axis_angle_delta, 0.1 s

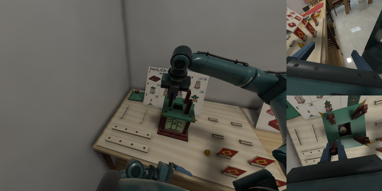R 462 -260 275, 22 -13 -97, -51 -86 -1, 18. L 162 -195 58, -44 -81 -39, -60 58 -55, 110. Base. Camera 112 -23 591, 76 -20 -62, -26 -97 0

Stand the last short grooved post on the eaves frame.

right position: -0.3 -0.6 -1.5; rotation: -0.42 0.84 -0.34 0.3; gripper: 0.0
left position: 0.0 0.0 0.0
base: 0.0 0.0 0.0
